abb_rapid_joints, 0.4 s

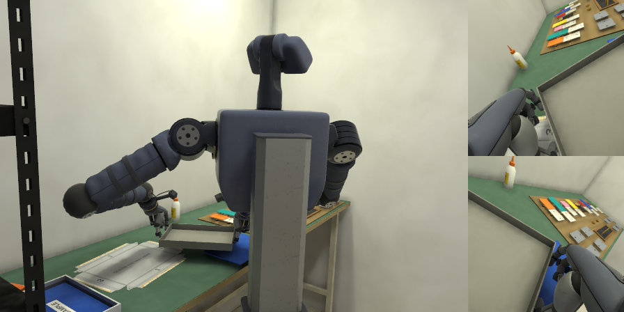R joints 48 14 -98 117 8 -101 113, 355 45 62, 3 16 -99, 98 -18 0, 40, tips 15 9 115, 15 84 116, 6 43 75, -10 40 66, -22 39 60. L joints -19 59 -4 119 49 -46 20, 407 315 65, -3 -16 -99, -98 21 0, 39, tips 15 -9 116, 15 -84 116, 6 -43 75, -10 -40 67, -22 -39 60. Torso joints 827. Base. Camera -985 220 583, 98 -12 -15, -12 -99 3
T_ROB_R: MoveAbsJ [47.9,14.1,-98.2,117.2,7.6,-100.7,113.4], vmax, fine, tool0;
T_ROB_R: g_MoveTo 39.7;
T_ROB_R: Set_thumb [14.9,9.2,115.0];
T_ROB_R: Set_index [15.3,84.5,116.4];
T_ROB_R: Set_middle [5.7,43.3,74.8];
T_ROB_R: Set_ring [-9.9,39.8,66.1];
T_ROB_R: Set_little [-21.7,38.8,59.9];
T_ROB_L: MoveAbsJ [-19.2,59.5,-4.4,119.1,49.5,-45.6,19.6], vmax, fine, tool0;
T_ROB_L: g_MoveTo 39.5;
T_ROB_L: Set_thumb [14.9,-9.1,115.7];
T_ROB_L: Set_index [14.9,-84.0,116.4];
T_ROB_L: Set_middle [6.4,-43.2,74.7];
T_ROB_L: Set_ring [-9.7,-40.4,66.5];
T_ROB_L: Set_little [-21.6,-39.1,60.1];
Set_torso [826.6];
Set_base [0.0,0.0,0.0];

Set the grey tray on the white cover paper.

T_ROB_R: MoveAbsJ [47.9,13.8,-98.0,117.1,7.7,-100.6,113.5], vmax, fine, tool0;
T_ROB_R: g_MoveTo 39.9;
T_ROB_R: Set_thumb [19.9,8.4,115.5];
T_ROB_R: Set_index [16.0,84.3,116.5];
T_ROB_R: Set_middle [5.8,43.3,74.9];
T_ROB_R: Set_ring [-10.3,40.1,66.8];
T_ROB_R: Set_little [-21.5,38.8,59.8];
T_ROB_L: MoveAbsJ [-19.0,59.2,-4.6,119.3,49.2,-45.7,19.9], vmax, fine, tool0;
T_ROB_L: g_MoveTo 39.6;
T_ROB_L: Set_thumb [19.9,-9.2,114.8];
T_ROB_L: Set_index [15.4,-83.7,116.4];
T_ROB_L: Set_middle [6.4,-43.2,74.6];
T_ROB_L: Set_ring [-9.7,-40.5,67.1];
T_ROB_L: Set_little [-21.2,-39.1,60.4];
Set_base [10.1,0.1,1.3];
